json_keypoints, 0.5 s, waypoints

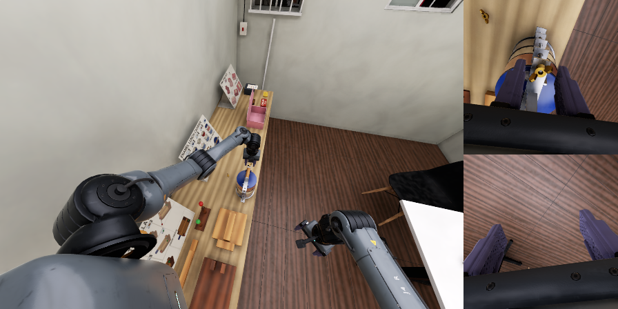R 515 -15 314, 0 0 -100, 0 100 0, 94. L 557 459 231, 0 -1 -100, 78 -63 0, 39. Base. Head 60 54. Camera 197 63 1047, 29 51 -81, 87 -50 0
{"right": {"points": [515.3, -15.0, 434.3, 515.2, -71.9, 314.3, 515.3, 42.1, 314.4]}, "left": {"points": [557.0, 460.0, 351.1, 579.8, 440.9, 231.2, 534.1, 477.9, 231.1]}, "base": [0.0, 0.0, 0.000], "head": [1.047, 0.943]}

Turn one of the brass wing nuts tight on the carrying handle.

{"right": {"points": [515.3, -15.3, 434.4, 515.1, -72.3, 314.4, 515.2, 41.7, 314.4]}, "left": {"points": [556.2, 459.1, 350.2, 581.9, 473.1, 230.2, 530.4, 444.7, 230.2]}, "base": [-0.1, -0.2, 0.000], "head": [1.046, 0.943]}
